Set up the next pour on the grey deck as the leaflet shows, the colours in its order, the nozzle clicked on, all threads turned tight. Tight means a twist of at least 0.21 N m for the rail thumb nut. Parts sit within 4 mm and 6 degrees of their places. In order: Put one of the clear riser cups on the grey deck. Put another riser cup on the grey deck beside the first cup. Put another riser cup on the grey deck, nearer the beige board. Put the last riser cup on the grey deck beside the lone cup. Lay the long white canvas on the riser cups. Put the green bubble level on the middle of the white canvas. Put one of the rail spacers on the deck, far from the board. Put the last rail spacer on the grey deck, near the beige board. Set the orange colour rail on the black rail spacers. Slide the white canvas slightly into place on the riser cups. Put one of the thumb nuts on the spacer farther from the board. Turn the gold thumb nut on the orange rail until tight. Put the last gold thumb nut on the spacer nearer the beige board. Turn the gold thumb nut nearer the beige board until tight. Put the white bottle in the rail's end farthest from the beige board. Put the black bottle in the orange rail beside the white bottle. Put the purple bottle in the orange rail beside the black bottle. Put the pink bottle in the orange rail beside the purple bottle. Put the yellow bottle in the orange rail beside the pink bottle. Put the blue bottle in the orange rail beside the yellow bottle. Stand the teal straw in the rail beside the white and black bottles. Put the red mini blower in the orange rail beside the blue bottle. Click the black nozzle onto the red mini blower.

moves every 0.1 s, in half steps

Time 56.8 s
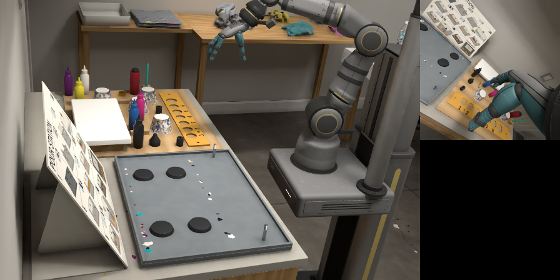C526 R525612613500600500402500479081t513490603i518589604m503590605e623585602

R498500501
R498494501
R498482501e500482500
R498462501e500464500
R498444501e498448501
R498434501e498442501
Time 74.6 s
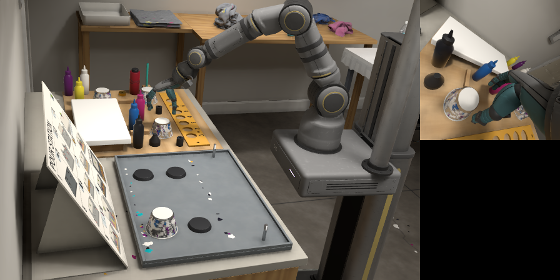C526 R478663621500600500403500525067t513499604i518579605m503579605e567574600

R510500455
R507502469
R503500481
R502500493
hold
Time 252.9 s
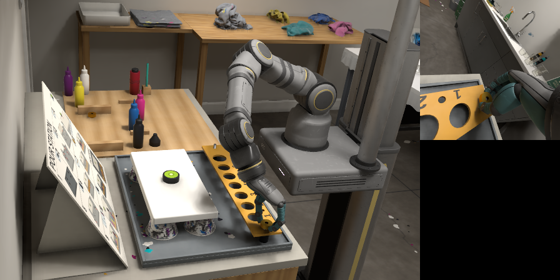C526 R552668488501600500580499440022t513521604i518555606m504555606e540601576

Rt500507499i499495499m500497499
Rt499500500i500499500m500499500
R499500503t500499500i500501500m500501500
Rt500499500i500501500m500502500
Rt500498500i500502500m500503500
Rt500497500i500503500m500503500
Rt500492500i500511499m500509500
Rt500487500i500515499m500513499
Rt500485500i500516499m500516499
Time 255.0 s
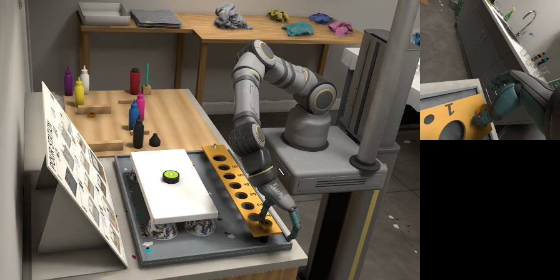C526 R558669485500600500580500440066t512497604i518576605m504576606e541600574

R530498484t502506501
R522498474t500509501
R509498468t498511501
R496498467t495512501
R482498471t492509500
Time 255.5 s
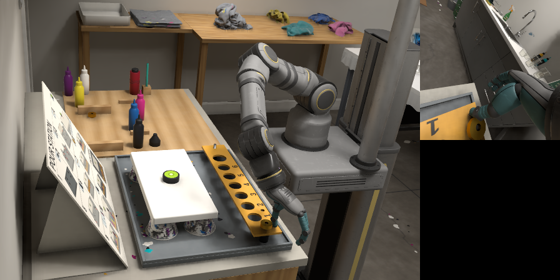C526 R562669481501600500580500439057t521506605i518576605m504576606e543601570

R470500479
R465500492t489500499
R464500506t491496499
R467500520t493493499
R477500528t496491500
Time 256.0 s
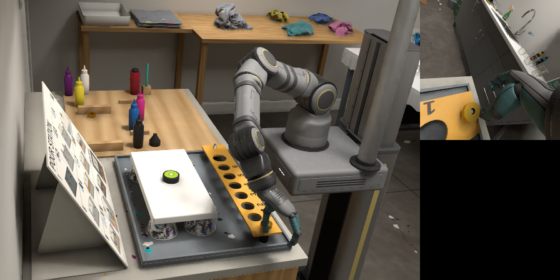C526 R556669480500600500580500440052t507511604i518576605m504576606e543603568

R490500534t500489500
R502500533t503490500
R514500531t506491500
R524498523t508495501
R530498512t510498501
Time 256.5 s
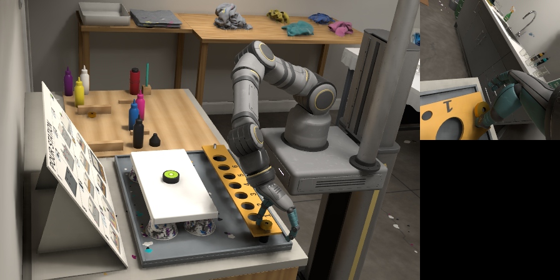C526 R557669485500600500580500440067t507496603i518576605m504576606e541601573

R532498498t510502501
R531498486t508505501
R523498476t504508501
R510498470t501509501
R496498469t497509501
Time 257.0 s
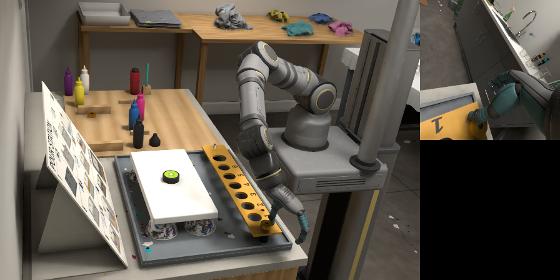C526 R562669482501600500580500440064t522500604i518576605m504576606e543600571

R483498472t495508500
R471500481t491506500
R464500491t489502500
R461500505t490497500
R464502518t490492500
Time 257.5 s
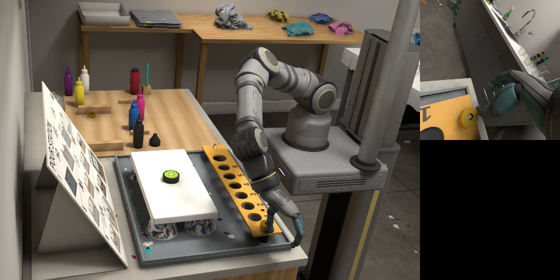C526 R558669479501600500580500440049t513514604i518576605m504576606e543603568

R475502529t493489499
R487502537t498487499
R503500535t502488499
R514498531t505490500
R525498520t508494501
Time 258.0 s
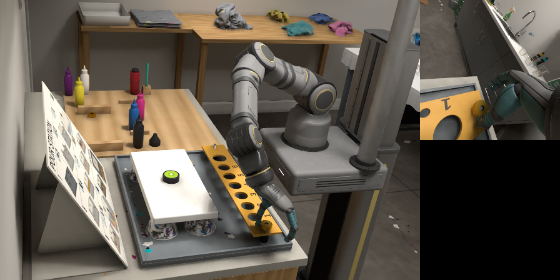C526 R556669484500600500580500440065t505498603i518576605m504576606e541601572

R530498512t509498501
R532498498t509501501
R529498486t507505501
R521498477t504507501
R509498468500500500500t501508501
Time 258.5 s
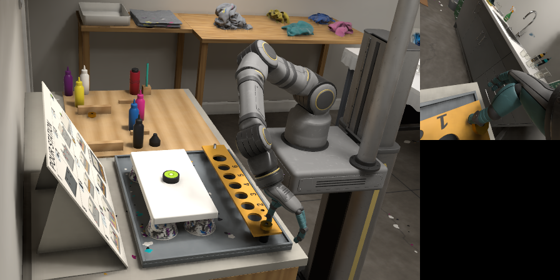C526 R562669483501600500580500440067t519496604i518576605m504576606e542600572

R496498469t497509501
R483498472t495509500
R470500479t493507500
R464500491t491503500
R463500504t490498500
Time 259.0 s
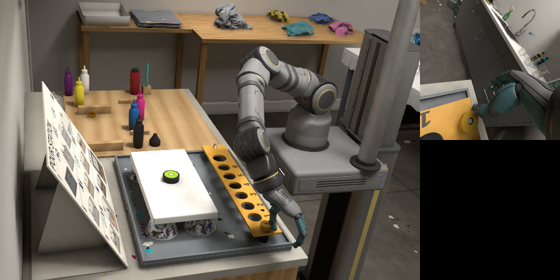C526 R559668479501600500580500440050t520513604i518576605m504576606e544603568

R464502518t488493500
R472502528t488489500e484502524
R482502537t492484500
R499502537t498482500
R512500532t502485499
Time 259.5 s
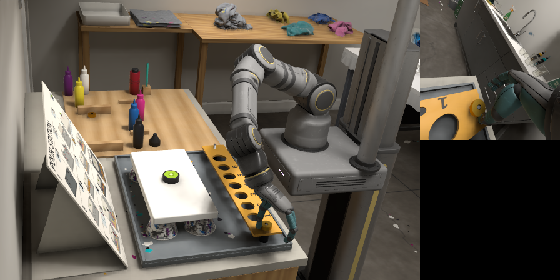C526 R556669483500600500580500440062t503501603i518576605m504576606e541602572

R523498521t505491499
R530498510t508497500
R531498496t508500501
R529498486t508504501
R523498476t506507501
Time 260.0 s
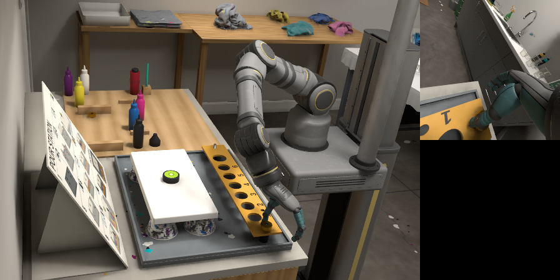C526 R561669484500600500580500440070t515494603i518576605m504576606e542600573

R509498468t502509501
R502500471t498509501
R496500480t495508501
Rt490508501
R493500494t488507500
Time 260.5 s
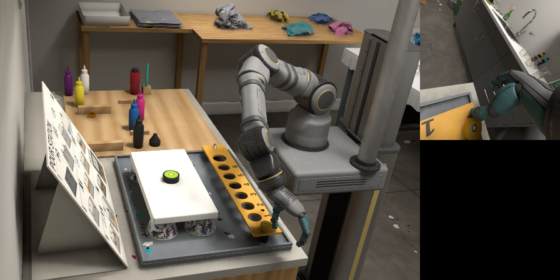C526 R562669480500600500580500440058t519506605i518576605m504576606e543602569

Rt490503500
Rt490500499
Rt492497499
R493500498t494495499
R484498493t498495500
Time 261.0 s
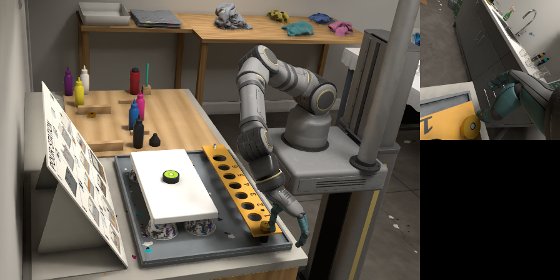C526 R561669480500600500580500440056t508508604i518576605m504576606e543602569

R475498491t499494500
R468498495t501493500
R467500504t501492500
R470500516t502492500
R477500524t503492500
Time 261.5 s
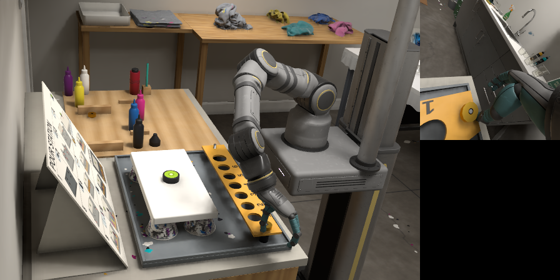C526 R556669479500600500580500440059t508504604i518576605m504576606e543604568

R486498531t505493500
R500498532t506495500
R510498530t505498500
R516500524t505501500
Rt503503500
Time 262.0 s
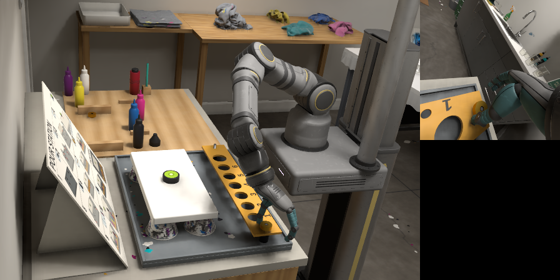C526 R556669485500600500580500440066t513497604i518576605m504576606e541601573

Rt502504501
Rt501505501
R501498502t500505501
Rt499506500
Rt499506500
R507498502t499506500
R518498502t498507500
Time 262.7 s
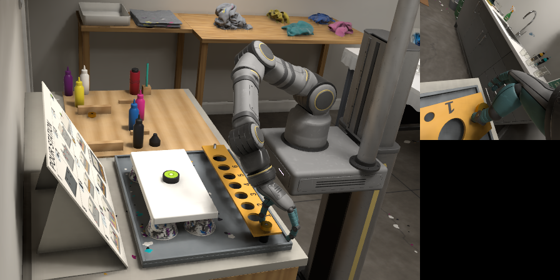C526 R557669485500600500580500440064t514500604i518576605m504576606e541601574

R525498499
R529498491t498508501
R526498479t498509501
R516498470
R502498467t495509500
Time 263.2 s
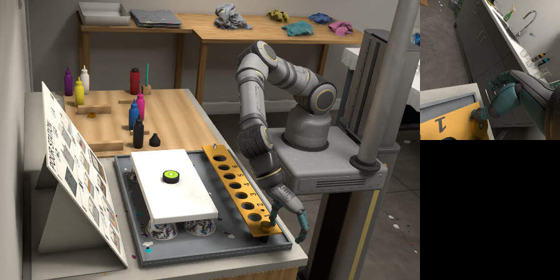C526 R562669483501600500580500440058t517505605i518576605m504576606e542600572

R488498468
R478500477t492502499
R471500488t495498500
R473498496t497495500
Rt499494500
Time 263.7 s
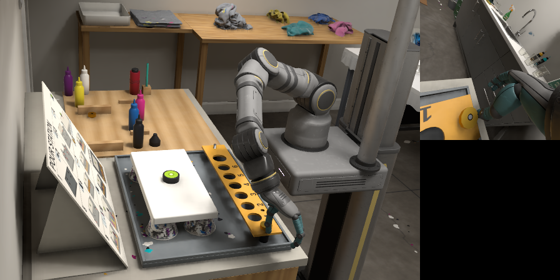C526 R558669479500600500580500440054t509510605i518576605m504576606e543603568

Rt501493500
Rt502492500
Rt503491499
Rt504491499
Rt504491499
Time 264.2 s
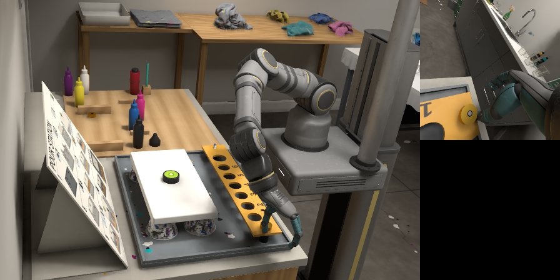C526 R557669478500600500580500440058t509506604i518576605m504576606e543604568

Rt505491500
Rt506492500
hold
Rt507494499
hold
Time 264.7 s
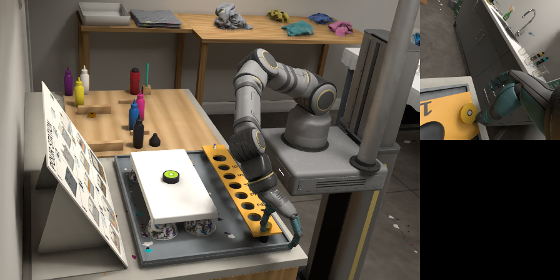C526 R557669478500600500580500440062t510502604i518576605m504576606e543604568

R500498504t507495499
R497498503t507496500
R492498501t507497500
R486498497t508498500
R481498505
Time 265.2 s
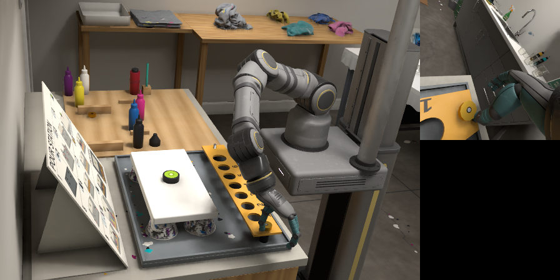C526 R556669478500600500580500440062t514501604i518576605m504576606e543605567

R476498520t506499500
R481500540
R492498550t503499500
R493498548t500501500
R486498540t497502500
